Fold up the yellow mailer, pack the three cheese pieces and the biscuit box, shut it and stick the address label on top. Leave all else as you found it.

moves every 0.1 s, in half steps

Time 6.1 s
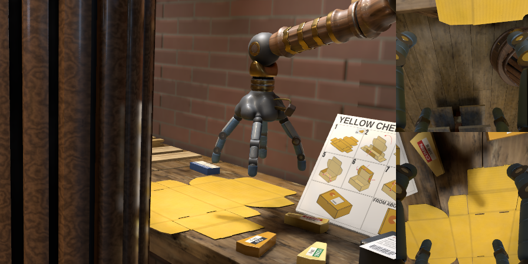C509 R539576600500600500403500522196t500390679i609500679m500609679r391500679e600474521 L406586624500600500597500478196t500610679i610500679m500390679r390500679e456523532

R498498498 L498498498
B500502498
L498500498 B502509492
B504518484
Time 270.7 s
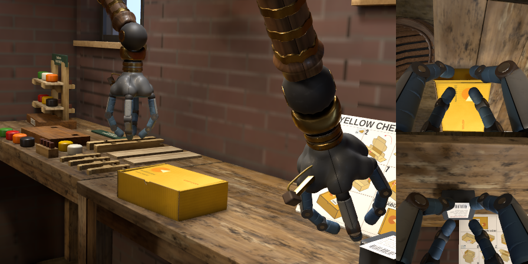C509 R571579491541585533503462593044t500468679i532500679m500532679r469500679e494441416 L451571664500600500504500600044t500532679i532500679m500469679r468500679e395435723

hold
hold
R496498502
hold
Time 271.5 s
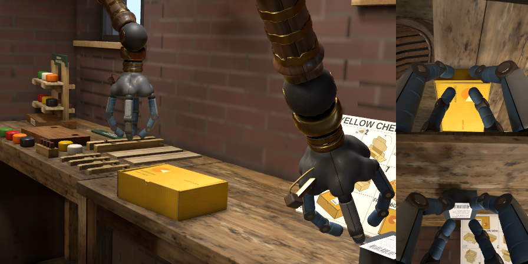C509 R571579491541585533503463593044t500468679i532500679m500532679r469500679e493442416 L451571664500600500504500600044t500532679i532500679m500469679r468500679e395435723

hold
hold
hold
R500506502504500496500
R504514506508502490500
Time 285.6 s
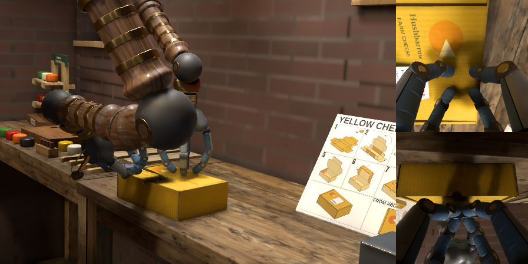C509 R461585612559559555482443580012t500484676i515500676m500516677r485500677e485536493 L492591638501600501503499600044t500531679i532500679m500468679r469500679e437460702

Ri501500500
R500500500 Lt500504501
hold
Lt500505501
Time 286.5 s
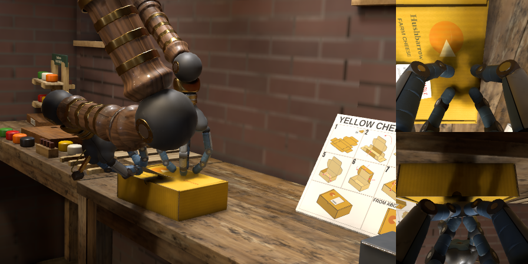C509 R461585612559559555482443580012t500484678i519500678m500515679r485500679e485537493 L492590639501600500504500600048t500535680i532500678m500468679r467500680e436459703

R504476502500496500500t500503501m500495500r505500500 L467450529t500498500r500500499e471456527
R514458509498492502500t500505500m500494499r506500499 L448450546t500497499r502500499e453448538
R527444521498488502500t500505500 L432462559t500497499e436452544
R543446534498488502500t500506499m500494499r501500499 L426474563t500498499r502500499
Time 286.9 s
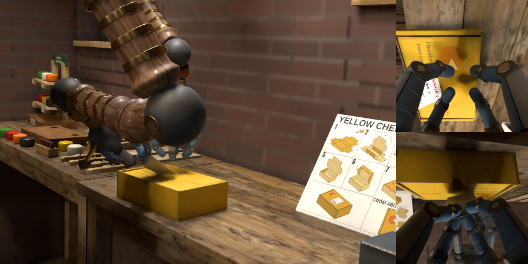C509 R465577615555560558478444580006t500486680i522500679m501512680r488500680e489534493 L482581648501600500504500600045t500533680i532500678m500468679r467500679e425449711

R554462548498494502500t500506499m499494499 L430478561
R554478548t500504497i495500498m499493496r508499496 L442482550
R539486535500500500500t500509494i486500493m499486491r517499491 L457486536
R523492517t500514490i478500487m499478484r524499485 L477490519
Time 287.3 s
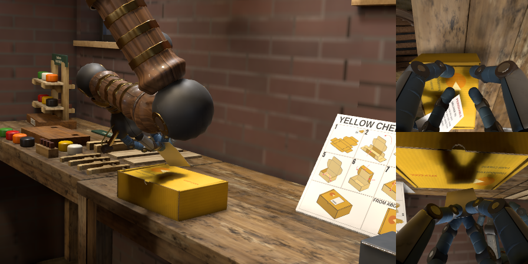C509 R475571625553562558477445580003t500488679i521501679m501509679r489500679e492532495 L469577660501600500504500600044t500532679i532500678m501468679r468500679e410443718

R508496504t500516490i478498488m499478485r524500485 L490496504
Rt500514492i484496491m498482488r520501488
Rt500511494i488496494m498486491r516501491
Ri489496494
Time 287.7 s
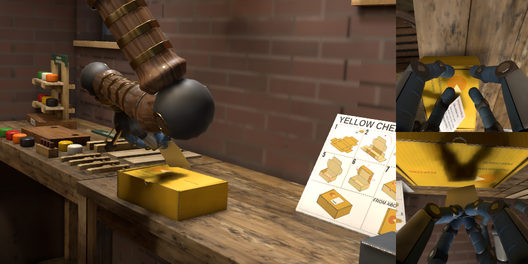C509 R476571626553562558477444580000t500489679i518502677m502508678r490500679e492532495 L468576661500600500504500600044t500532679i532500678m501468679r468500679e409442719

Rr517500490 L500498498
hold
hold
R498498496
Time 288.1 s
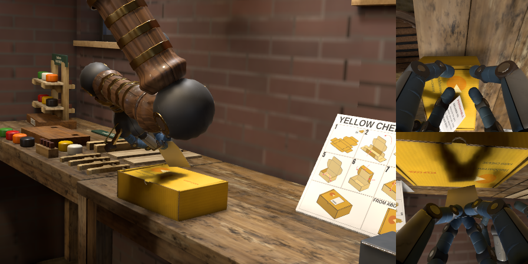C509 R476571626553562558477444580000t500488679i518501677m502508678r490500679e492532496 L468576661500600500504500600044t500532679i532500678m501468679r468500679e409442718

hold
hold
hold
R502502500502506502500
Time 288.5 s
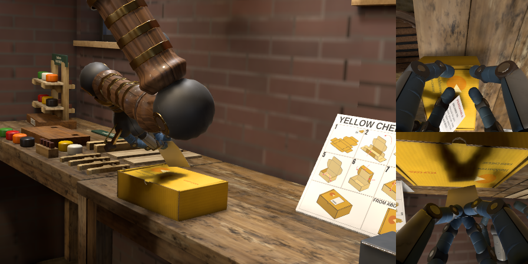C509 R476571626553562558477444580000t500488679i518500677m502508678r490500679e492532495 L468576661500600500504500600044t500532679i532500678m501468679r468500679e409442719

R504504502504512504500
R506508504506520506500i491499495
R506512504508524508500 L500500496
R506516504508524508500 L510504490
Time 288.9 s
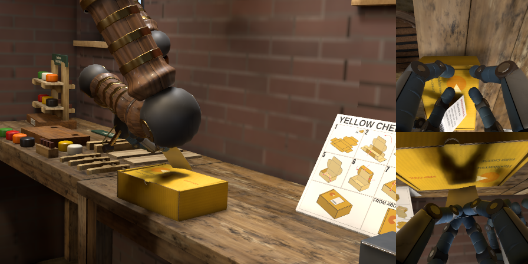C509 R478573627558562554490440580000t500489679i517499677m502508678r490500679e485537497 L468576661500600500504500600044t500532679i532500678m501468679r468500679e409442718

R504522500508522506500 L521508479e534508487
R496534492506514502500i492501496r518499489 L537514467e553520476
R487542482 L552520454
R481542479504500498500 L562526444
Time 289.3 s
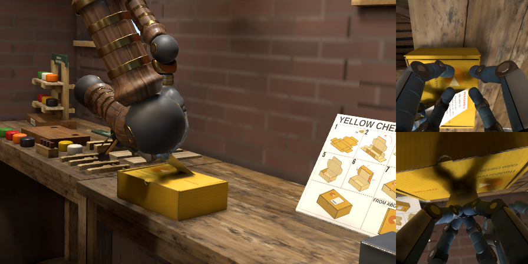C509 R477580626562561550500437578000t500489679i517499676m502508678r490500679e480540497 L476580654500600499504501600044t500532679i532500678m501468679r468500679e419446714

R481540481504500498500 L564528440
R485534485502500498500 L558526440
R488526488i494502497r518498488 L550524446e558536458
R490514492 L535518459e545524466
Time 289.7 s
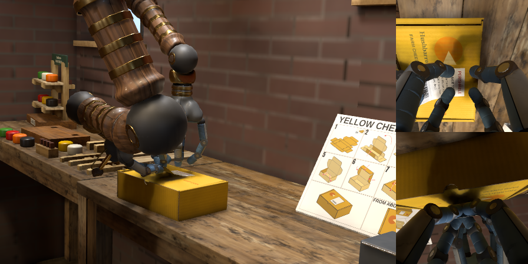C509 R474587623563559551499435576000t500489679i516498676m502508678r490500679e480539496 L489586642499600500504500600044t500532679i532500678m501468679r468500679e433455706

R496504496 L523510473
L509504486
L502500496
hold
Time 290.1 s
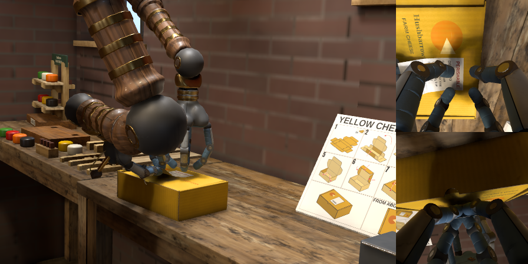C509 R474588622563559551499435576000t500489679i516499676m503508678r490500679e480540496 L492588639500600500504500600044t500532679i532500678m501468679r468500679e436457703

Rt499511493i495503498r519497488
L498500498
L498508498
L498516498
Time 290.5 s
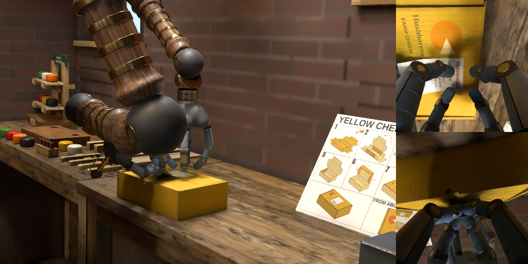C509 R474588622563559551499435576000t500489678i516499677m503508678r490500679e480540496 L492588639500600500504500600044t500532679i532500678m501468679r468500679e436458703

L498520498
L498520498
L498512498m499500500
Rt499511494i495504498r519496488
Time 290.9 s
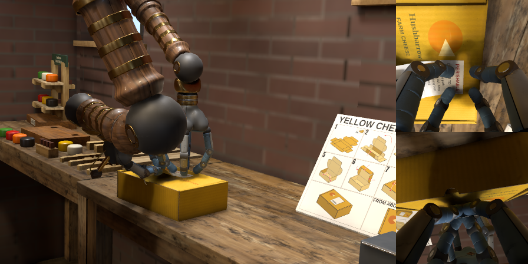C509 R474588622563559551499435576000t500489678i516499677m503508678r490500679e480539496 L492591639500600500504500600044t500532679i532500678m501468679r468500679e436460702

Rt499512493i494504497m497485490r520496487
Rt499511494i495505498m497486491
Rt500499500i504500500m497504501r496500501
Rt500499500
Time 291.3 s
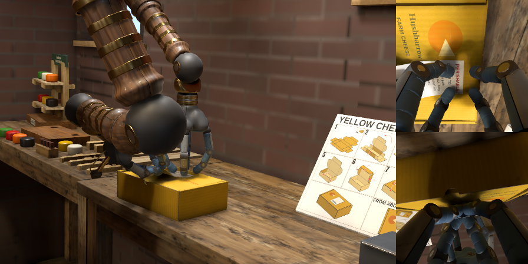C509 R474588622563559551499435576000t500489679i516499677m502509678r490500679e480540496 L492591639500600500504500600044t500532679i532500678m501468679r468500679e436460702

Rm498504501
Ri504500500m498504500r496499500 Lt500500501r499500501
Ri504500500m499504500r496500500 Lm498500501
Rm499504500r496499500
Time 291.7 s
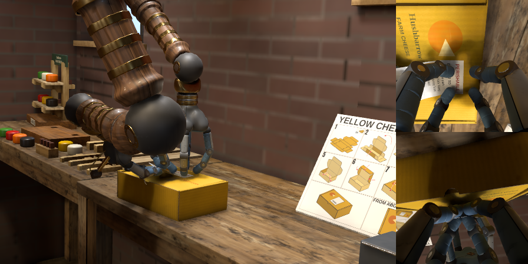C509 R474588622563559551499435576006t500488678i518499675m500514679r485500679e480540496 L492591639500600500504500600044t500532679i532500678m501468679r469500679e436460702

Ri505500500m500504500r496499500 Lm498501501
Rt500501500i503500501m500504500r496500500
Rt500501500i501500501m500504500r496500500
Rm500504500r496500500 Lm497500500
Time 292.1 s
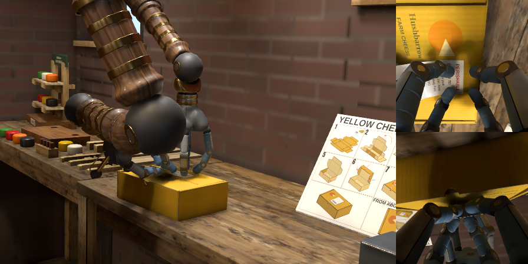C509 R474588622563559551499435576010t500488679i522499676m500518679r481500679e480540496 L492591639501600500504500600044t500532679i532500678m501468679r469500679e436460702

Ri499500500m500504500r496500500
Rm500504500r496500500
Rm500504500r496500500 Lm499500500
Rm500504500r496500500 Lt500501501m501500500
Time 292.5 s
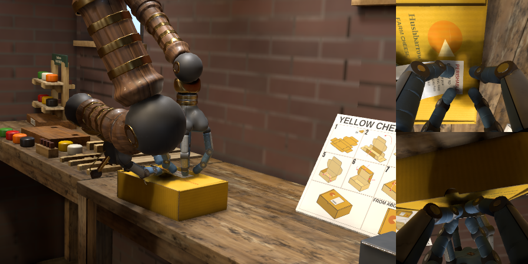C509 R474588622563559551499436576014t500489679i522498676m500522678r476500679e480540496 L492591639501600501503499600043t500531679i532500678m498469679r469499679e436460702

Rm500504500r496500500 Lt500502501m502500500
Rm500504500r496500500 L498512498498500502500
Rm500504500r496500500
Rm500505500r496500500 Lm502499500r498501501
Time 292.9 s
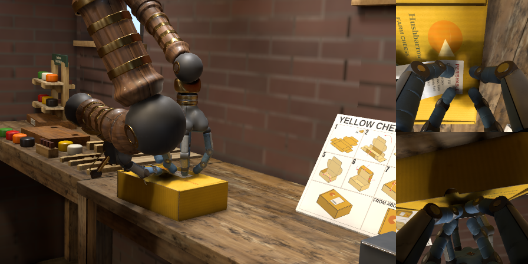C509 R474588622563559551499435576019t500489678i522498676m500527678r472500679e480540496 L492591639501600501503499600043t500531679i532500678m499469679r469499679e436460702

Rm500505501r496500500
hold
Lt500503501r498502501
hold
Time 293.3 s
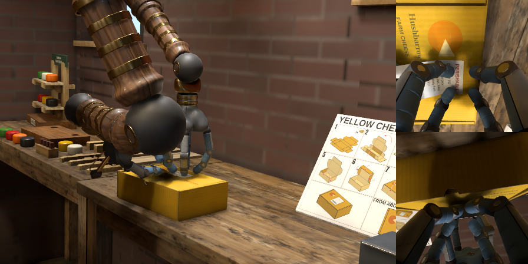C509 R474588622563559551499435576023t500489678i522498676m500531679r468500679e480540496 L492591639501600501503499600043t500531678i532500678m501469678r469499678e436460702

R498498496m500501500
R494498492 L498510498
R490498488 Lm500499501
R485498485 Lm499499501
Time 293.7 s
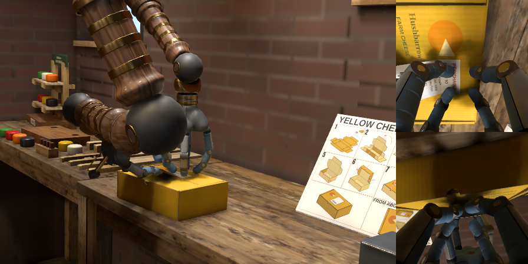C509 R472588621563559551499435576024t500489679i522499676m500532679r468500679e481539496 L492591639501600501503499600044t500532678i532500678m501468679r469500678e436460702

R481496483
R479496481 Lr497501502
R475496481 Lt500502502m498499501
R475494479 Li500500501
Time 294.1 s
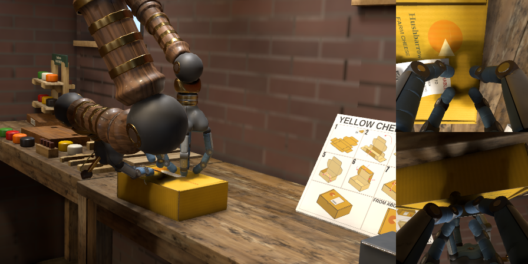C509 R468587618563559551499435576025t500488679i522498676m500532679r468500679e481539495 L492591638500600500503500600044t500532679i532500678m501469679r469500679e436460702

R477496477
R479496479
R481496481e494502492
R481498483e498500496
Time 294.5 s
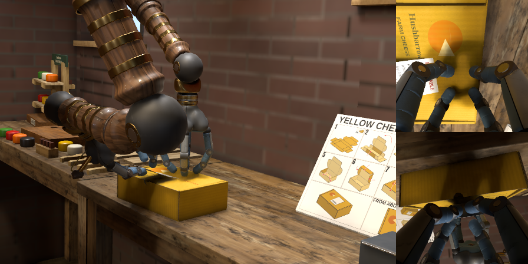C509 R463586613563559551499435576024t500489679i522498676m500532679r468500679e481539493 L492591638500600501503499600044t500531679i532500679m500468679r469500679e437460702

R483498485e508496506 Lm500500499
R490498488e512494508 Lt500503501
Lt500504501
R498500498 Lr496502501
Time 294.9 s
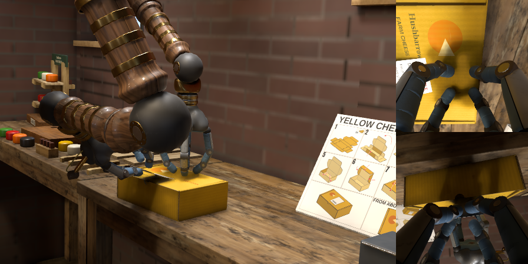C509 R462586611563559551499435576024t500489679i522498676m500532679r468500679e482538494 L492591638501600501503499600044t500531679i532500679m500468678r469500679e437460702

Lr496502502
hold
Lt500503502
L498502500t500496501i494499500m500505501r504500501
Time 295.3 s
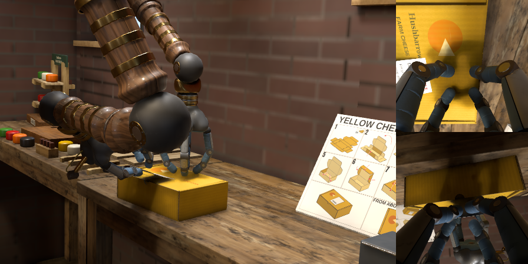C509 R461586611563559551499435576024t500489679i522498676m500532679r468500679e482538494 L492591638501600501503499600044t500532679i532500679m500468678r469500679e437460702

L496486498500500500500t500490501i488499500m500510501r510500501
L490474492t500488500m500512500r511500500
L481470485502500498500t500493497i491500496m500508496r510500496e502480502
R502498502 L481478483t500485492i478500488m500522488r523500488e504484500
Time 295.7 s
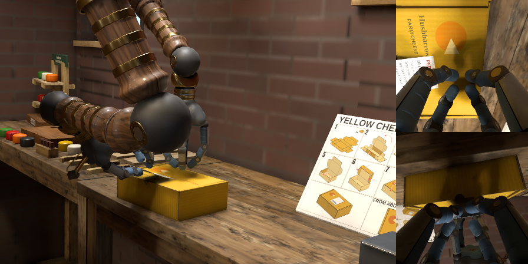C509 R462586611563559551499435576024t500489679i522498676m500532679r468500679e482538494 L490586637502600502503498600022t500521678i520500678m500480677r480500678e436457703

R512500510 Lt500497498i496500498m500504498r504500498
R523500517 Lt500492497i490500496m500510496r510500496
R527500521 Lt500490495i487500492m500514492r513499492
R529500521 Lt500488494i483500490m500517490r517499490
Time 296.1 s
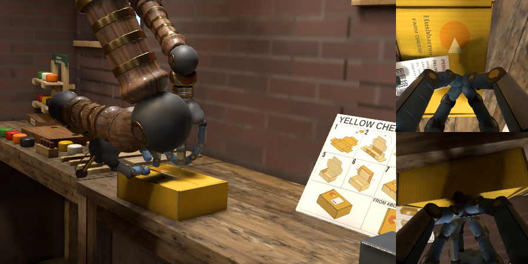C509 R467586615563559551499436576024t500489679i522498676m500532679r468500679e483538495 L490586636501600502503498600004t500512674i510500673m500489673r490500673e436456703

R529502521 Lt500507504i509500505m500492505r491499505
R527502521 Lt500508505i510500506
R523502519
R521504517
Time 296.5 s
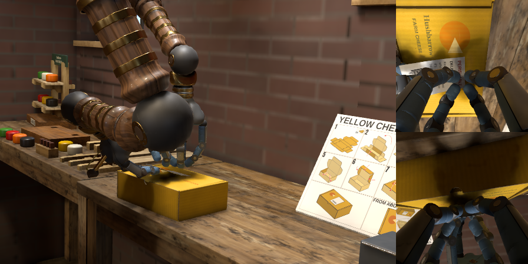C509 R473587620563559550499436577024t500489679i522499676m500532679r468500679e483538496 L490586636501600501503498600019t500519679i518500678m500481678r482500678e436456703

R518506513 Lr498500501
R512504510
hold
hold
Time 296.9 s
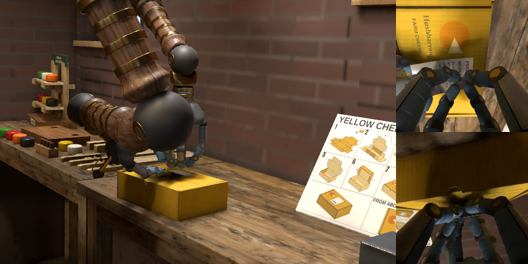C509 R475588622563559551499436576024t500489679i522498676m500532679r468500679e483538497 L490586636501600501503499600020t500520679i519500679m500481678r481500679e436456703

hold
L498510498
L498522496
L498524496
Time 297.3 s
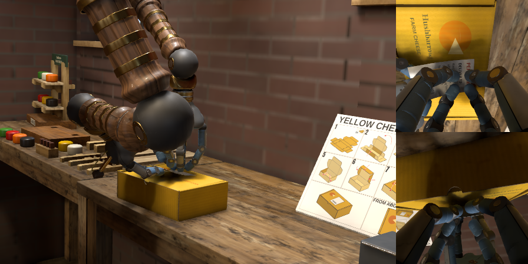C509 R475588622563559551499436576024t500489679i522498676m500532679r468500679e483538497 L489589636501600501503499600020t500520679i519500679m500481678r481500679e436458702

L498520500
L498518500
L498516498
L498516496
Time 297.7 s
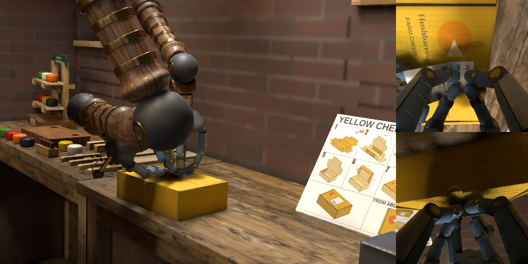C509 R475588622563559551499435576024t500488679i522499676m500532679r468500679e483538497 L490591636502600502503498600019t500519679i519500678m500481678r481499678e437460702

Li501500501
Li502500501m501499501r499501501
hold
hold
R498498498 Lr498502501
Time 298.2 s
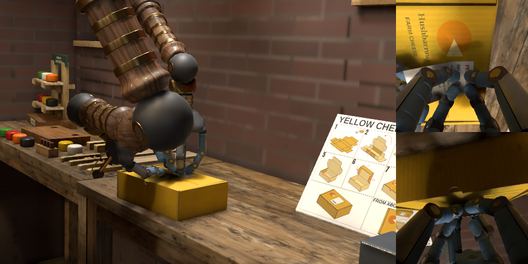C509 R475588622563559551499435576024t500488679i522498676m500532679r468500679e483538497 L490591636502600502503498600019t500519678i519500678m500481678r481499678e437460702

R496498494 Lt500501501i502500501
R492498492 Lm500498502
R488496488
R483494485 Lt500502501i503500501
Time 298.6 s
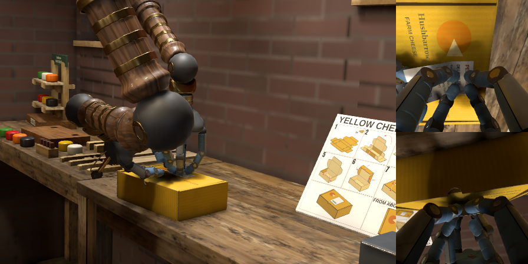C509 R474588621563559551499435576026t500487680i522498676m500532679r468500679e483538496 L490591636502600502503498600018t500519678i519500678m500481678r481500678e437460702

R481494481 Lr497501501
R479494479 L498514502m500497502r497501502
R481494483i499500501 L498514504500500500500t500503502m499497502
R492500492i498501502 Li502501502m499496502
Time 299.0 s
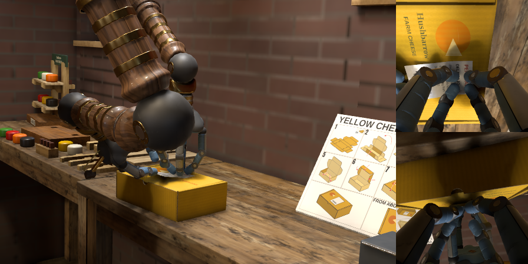C509 R470587617563559551499435576024t500489679i522499677m500532679r468500679e484537495 L490591635502600501504499600017t500518678i520500678m501482679r481501678e437461702

Ri497501501 Lt500504502m498496502r496500502
Ri498501501
Ri499501501 Lm498496502
R498498500 Lm498495502
